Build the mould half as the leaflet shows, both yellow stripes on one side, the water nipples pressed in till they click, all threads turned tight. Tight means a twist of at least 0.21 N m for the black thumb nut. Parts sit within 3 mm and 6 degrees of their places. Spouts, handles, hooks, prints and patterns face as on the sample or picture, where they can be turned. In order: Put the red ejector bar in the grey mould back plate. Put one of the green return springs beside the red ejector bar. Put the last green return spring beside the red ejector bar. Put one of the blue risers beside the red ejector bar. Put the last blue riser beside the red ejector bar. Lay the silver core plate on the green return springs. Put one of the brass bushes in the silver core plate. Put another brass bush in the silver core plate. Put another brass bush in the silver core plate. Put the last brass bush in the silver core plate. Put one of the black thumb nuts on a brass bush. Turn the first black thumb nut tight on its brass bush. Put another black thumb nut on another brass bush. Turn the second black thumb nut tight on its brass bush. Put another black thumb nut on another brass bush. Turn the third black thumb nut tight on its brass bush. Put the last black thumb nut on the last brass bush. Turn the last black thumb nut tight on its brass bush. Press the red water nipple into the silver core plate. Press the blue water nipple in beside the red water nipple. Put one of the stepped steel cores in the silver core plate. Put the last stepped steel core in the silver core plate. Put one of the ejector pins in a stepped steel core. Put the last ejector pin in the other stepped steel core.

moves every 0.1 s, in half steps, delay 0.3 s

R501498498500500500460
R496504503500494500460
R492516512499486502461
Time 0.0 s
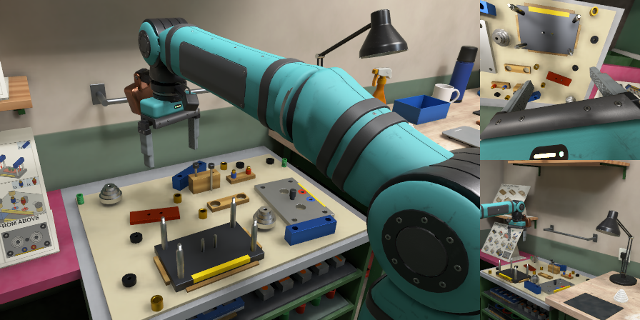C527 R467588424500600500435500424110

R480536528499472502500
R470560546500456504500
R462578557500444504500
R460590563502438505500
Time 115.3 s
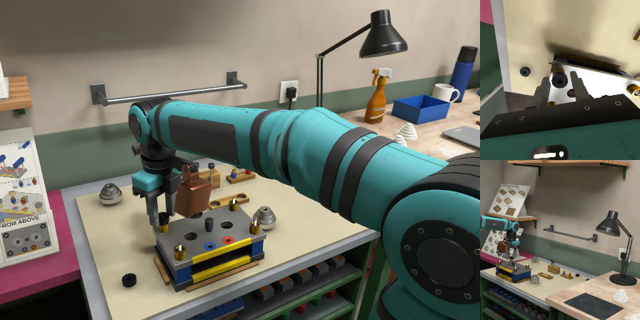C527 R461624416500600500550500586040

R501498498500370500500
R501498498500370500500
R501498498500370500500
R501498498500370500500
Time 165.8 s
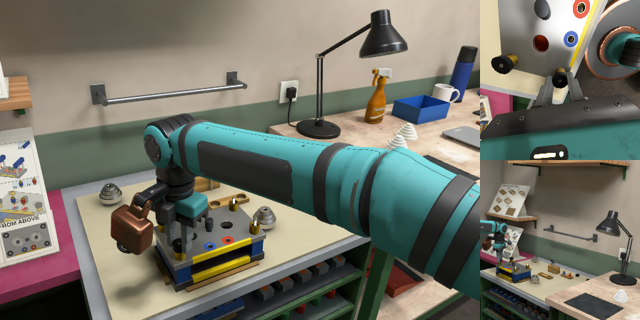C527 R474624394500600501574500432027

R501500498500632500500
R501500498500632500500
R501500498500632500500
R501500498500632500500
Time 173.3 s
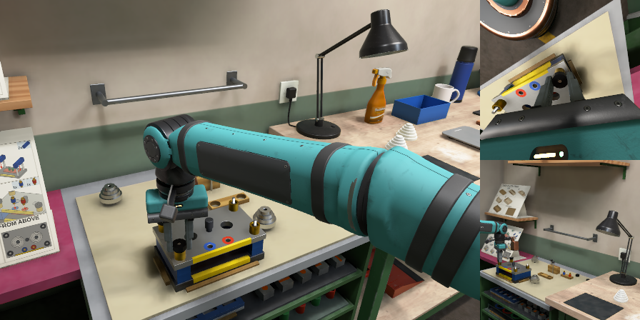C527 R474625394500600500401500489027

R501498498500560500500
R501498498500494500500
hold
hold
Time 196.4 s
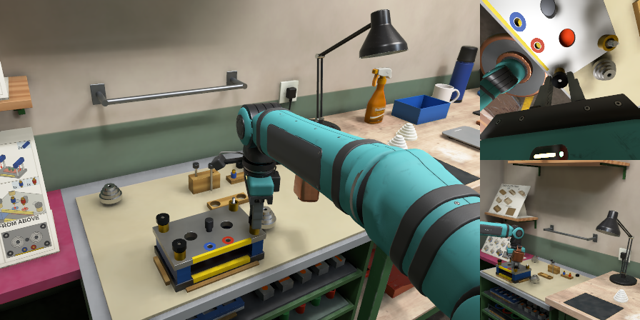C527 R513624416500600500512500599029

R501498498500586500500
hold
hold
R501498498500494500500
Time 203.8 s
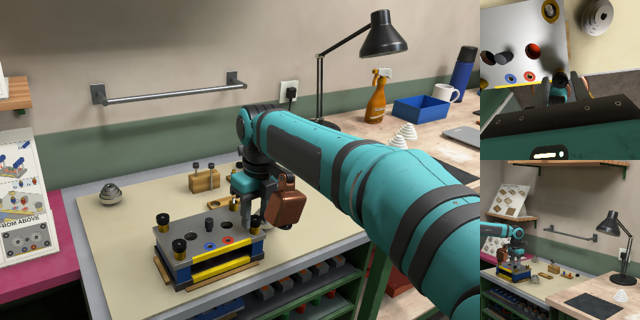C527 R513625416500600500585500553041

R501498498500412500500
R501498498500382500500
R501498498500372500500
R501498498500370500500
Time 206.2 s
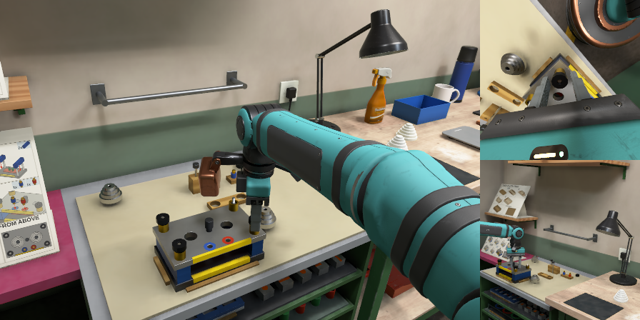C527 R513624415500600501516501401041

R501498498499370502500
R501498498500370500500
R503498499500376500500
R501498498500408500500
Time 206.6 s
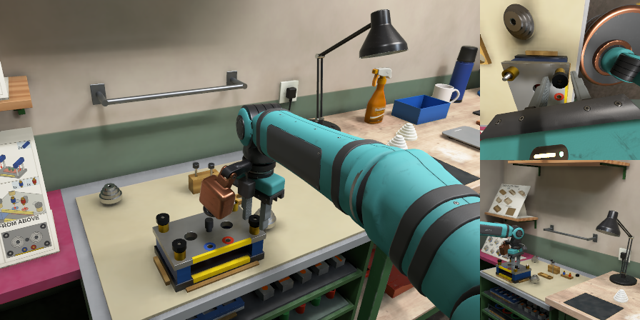C527 R513624416500600500583500444041

R501498498500444500460
R501498498500474500500
hold
hold
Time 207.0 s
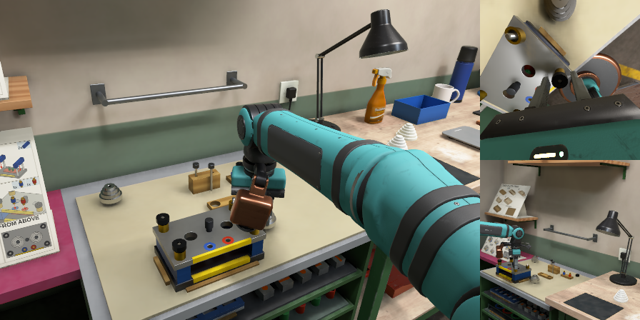C527 R513624416500600500600500502037

hold
R501498498500500500500
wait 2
R501498498500546500500
R501498498500592500500
R501498498500624500500
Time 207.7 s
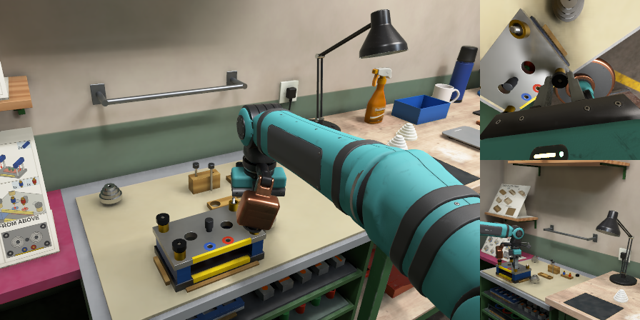C527 R513624416500600500600500507029

R503498499500630500500
R503498499500630500500
R503498499500632500500
R503498499500632500500
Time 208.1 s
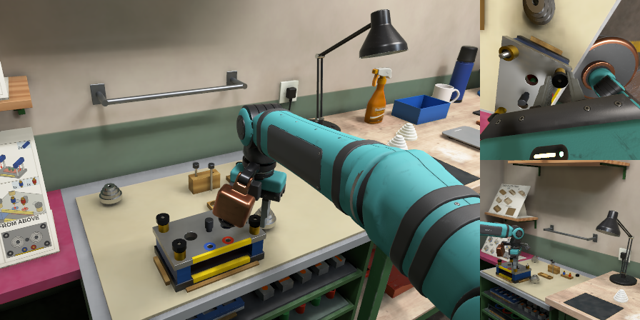C527 R513624416500600500583500445029

R503498499500632500500
R503498499500632500500
R503498499500632500500
R503498499500632500500
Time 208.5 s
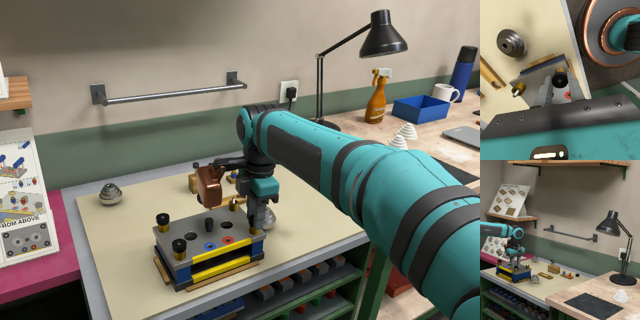C527 R513625416500600500516500401029

R501498498500630500500
R501498498500630500500
R501498498500632500500
R501500498500632500500
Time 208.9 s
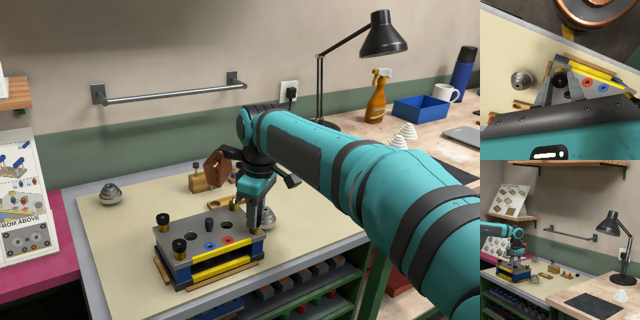C527 R513625416500600500438500422029

R501500498500632500500
R501500498500632500500
R501500498500632500500
R501500498500632500500
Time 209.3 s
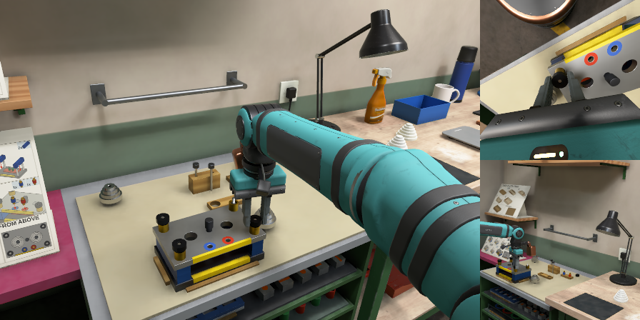C527 R513625416500600500400500492029

R501500498500632500500
R501500498500632500500
R501500498500632500500
R501500498500630500500
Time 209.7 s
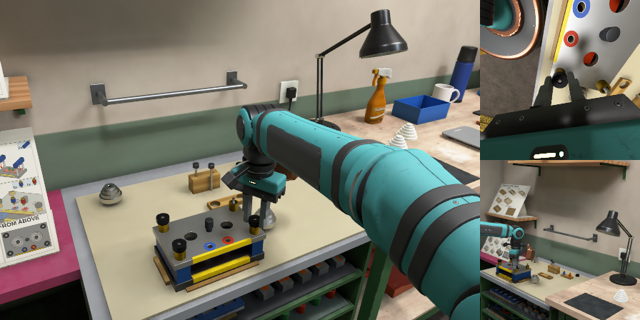C527 R513625416500600500427500569029

R501500498500630500500
R501500498500632500500
R501500498500632500500
R501500498500632500500
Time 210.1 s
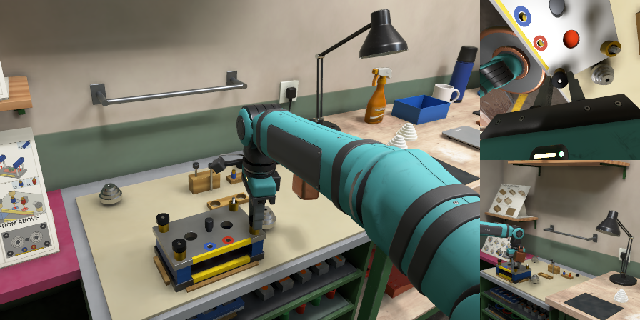C527 R513625416500600500501500600029

R501500498500624500511
R501500498500586500500
R501498498500542500500
hold
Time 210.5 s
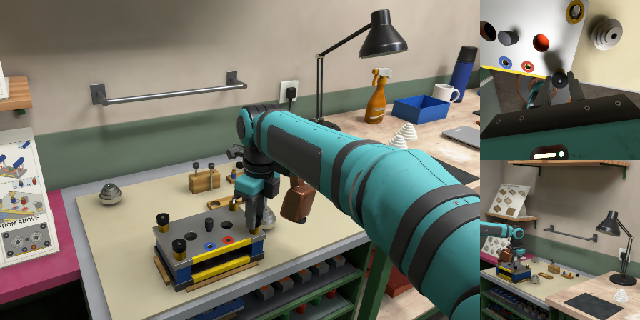C527 R513625416500600500574500568039

R501496498500494500500
R501498498500454500500
R501498498500410500500
R503498499500380500500
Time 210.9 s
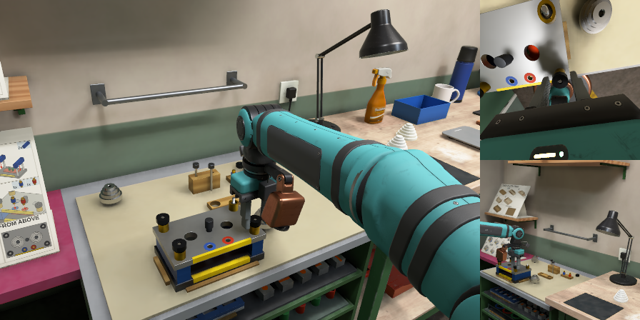C527 R513625415500600500584500554040

R503498499500372500500
R501498498500370500500
R501498498500370500500
R501498498502370501500
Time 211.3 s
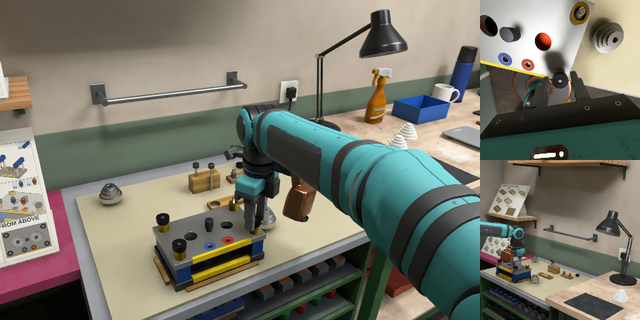C527 R513625416500600500536500593040

R501498498502370501500
R501498498502368501500
R501498498500368500500
R501498498500370500500
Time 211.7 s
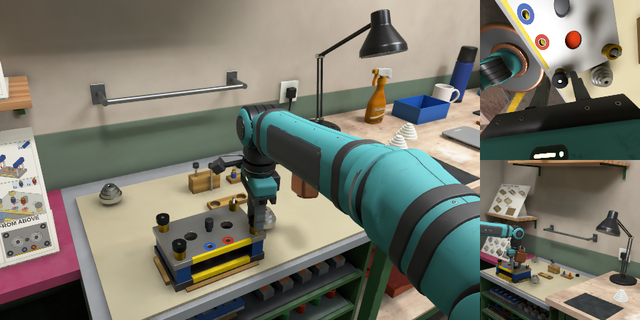C527 R513625416500600500456500590040

R501498498500370500500
R503498499500370500500
R503498499500370500500
R503498499499370502500
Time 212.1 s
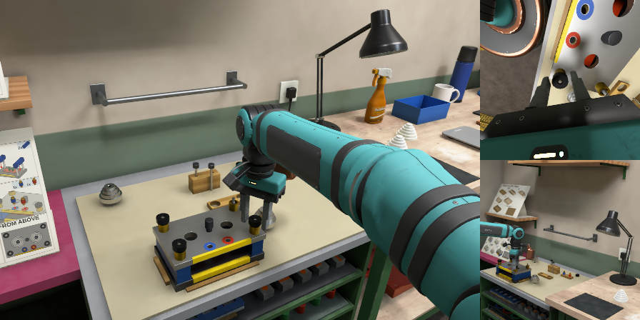C527 R513625415500600500404500529040

R501498498499370502500
R501498498501370503500
R501498498502370501500
R501498498500370500500
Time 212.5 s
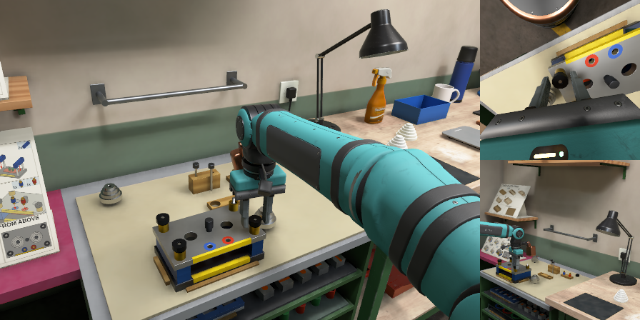C527 R513625416500600500414500450040

R500498500500370500500
R500498500500370500500
R503498499499370502500
R503498499500370500500
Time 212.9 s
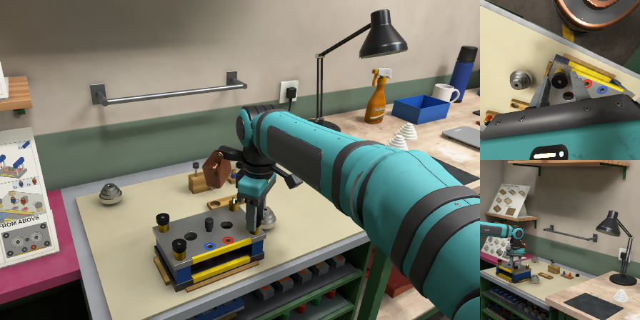C527 R513625416500600500478500403040

R501498498500376500500
R501498498500406500500
R501498498498442499460
R501498498498474499500
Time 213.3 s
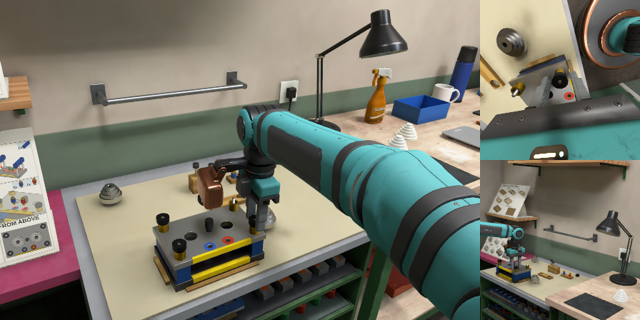C527 R513625416500600501555501417040

R501498498500490500500
hold
hold
R501498498500500500500
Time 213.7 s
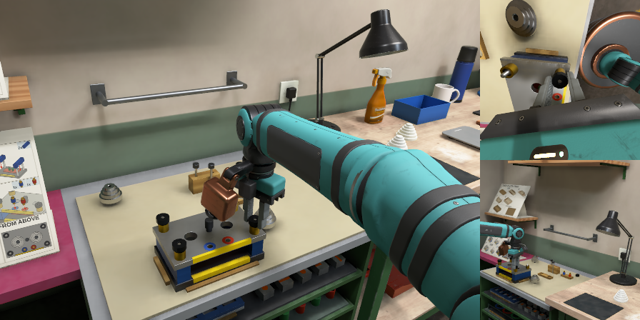C527 R513625416500600500575500434029

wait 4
R501500498500546500500
R501500498500592500500
R501500498500624500500
R501500498500632500500
R501500498500632500500
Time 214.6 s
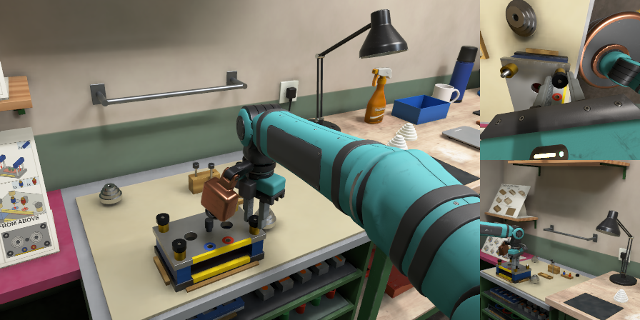C527 R513625416500600500565500424029

R501500498500634500500
R501500498500632500500
R501500498500632500500
R501500498500632500500
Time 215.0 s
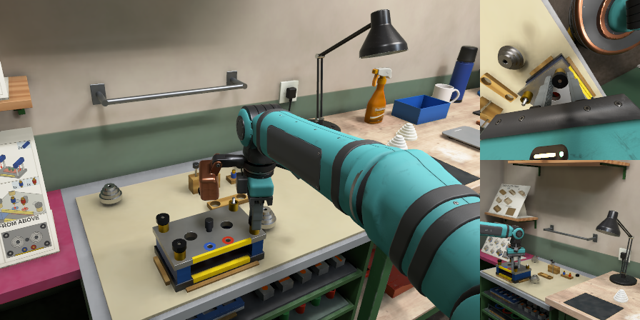C527 R513625416500600500489500401029

R501500498500630500500
R501500498500614500500
R501500498500596500500
R501500498500582500500
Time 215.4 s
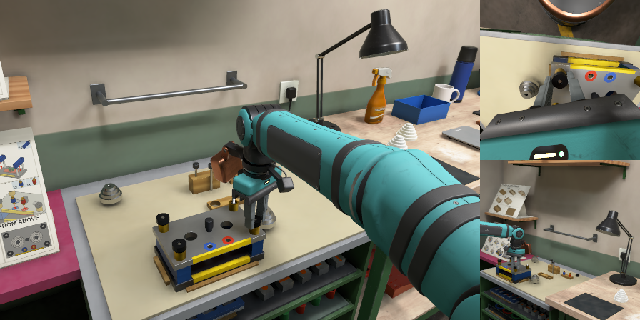C527 R513625416500600500419500441029

R501500498500578500500
R501498498500578500500
R501498498500578500500
R501498498500578500500
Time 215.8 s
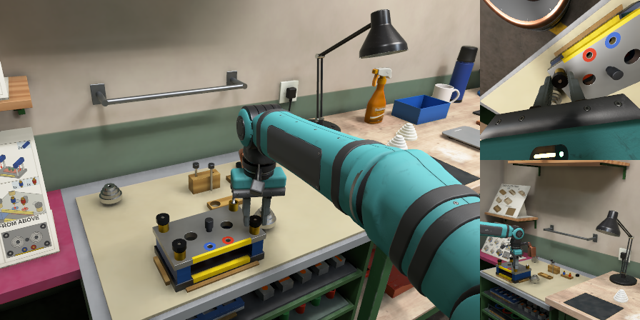C527 R513625416500600500400500498029

R501498498500576500500
R501498498500576500500
R501498498500576500500
R501498498500578500500
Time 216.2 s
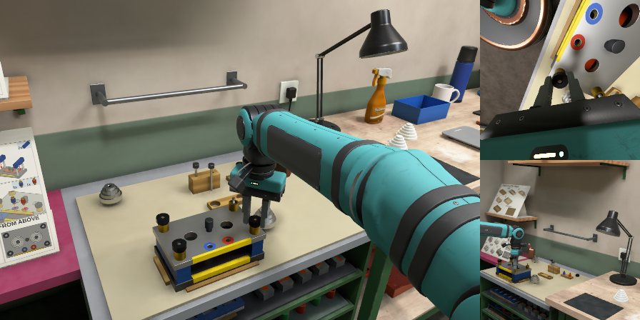C527 R513625416500600500411500546029

R501498498500576500500
R501498498500476500500
hold
hold
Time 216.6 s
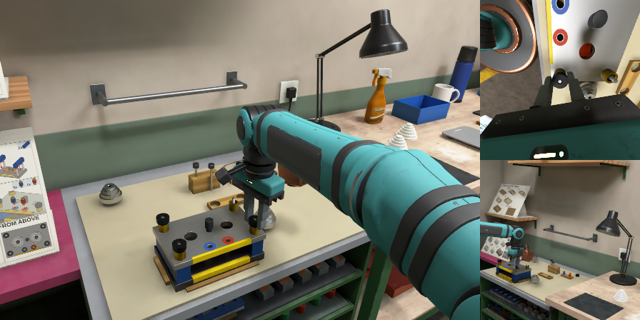C527 R513625416500600500442500581029

hold
hold
R501498498500508500500
R501498498500516500500
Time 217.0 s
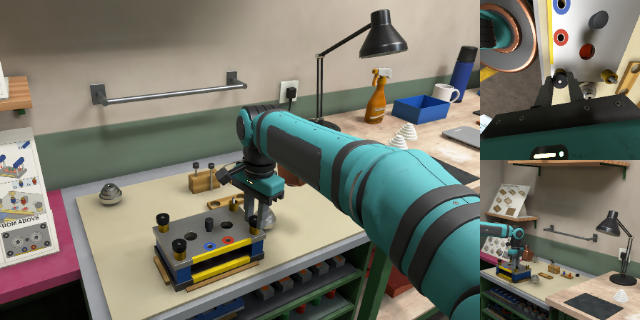C527 R513625416500600500429500571027

R501498498500516500500
hold
hold
hold
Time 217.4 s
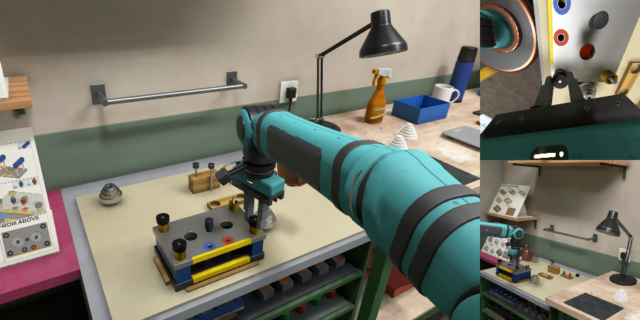C527 R513625416500600500433500574027

R503498499500520500500
R503498499500540500500
R503498499500554500500
R501498498500552500500
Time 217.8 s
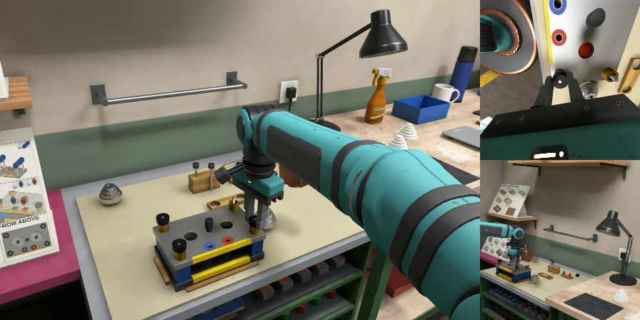C527 R513625416500600500435500576027

R501498498500538500500
hold
hold
hold
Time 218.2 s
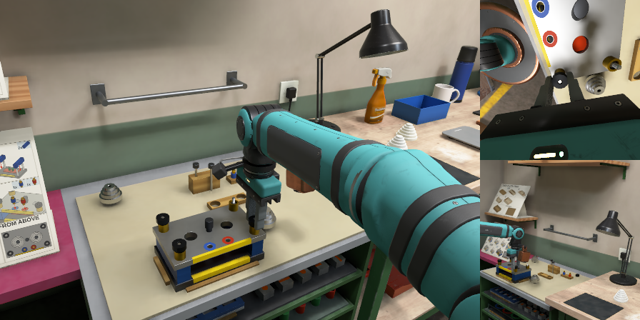C527 R513625416500600500460500592027

R503498499500502500513
hold
hold
hold
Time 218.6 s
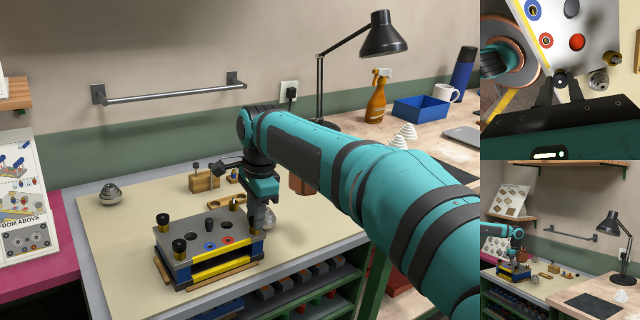C527 R513625416500600500464500593030

R501496498
R501484498
R500468504500500500510
R499458530502498501500
R498458561502492501500
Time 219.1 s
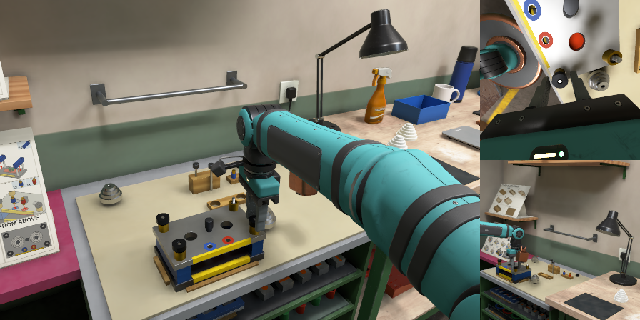C527 R513625416500600500465500594040

R498476594503476499500
R498498614503458499500
R498516623501442498500
R500522623501436498500
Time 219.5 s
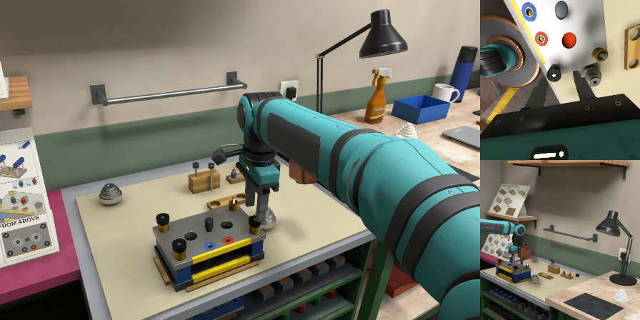C527 R513618423500600501462499592050

R499524621503434499500
R499524621503434499500
R499522621503434499500
R498524623504434497500
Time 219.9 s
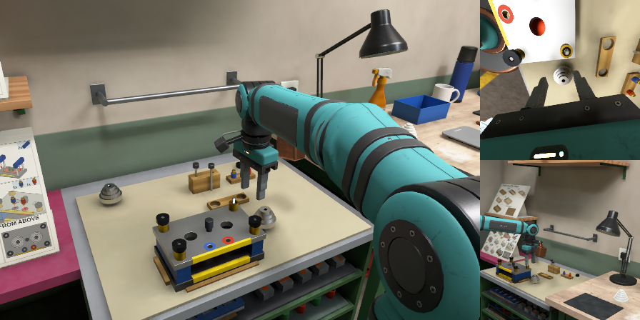C527 R512620445500600501432500574050

R498524623504434497500
R499524621504434497500
R501522622501434498500
R499522621501434498500
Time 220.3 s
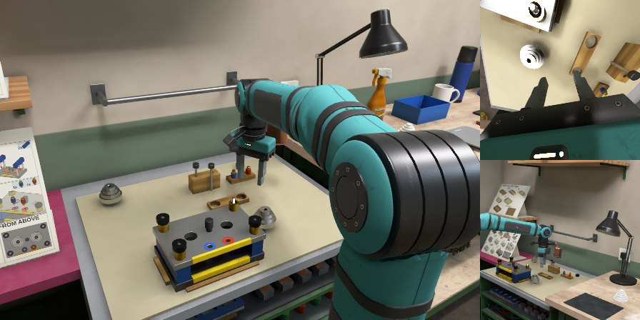C527 R512625467501600502408500540050

R498522623501434498500
R496524622504434497500
R497524620505436498500
R493526618504442500500
